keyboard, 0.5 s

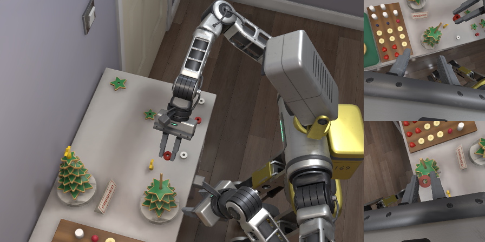R 38 1308 742, -19 82 -54, -94 0 34, 24. L 107 1206 548, -43 82 38, 66 0 75, 55. Base. Camera 1564, 5 84 55, 100 -6 0

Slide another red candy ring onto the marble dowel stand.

R> a14 f5 s45 x1
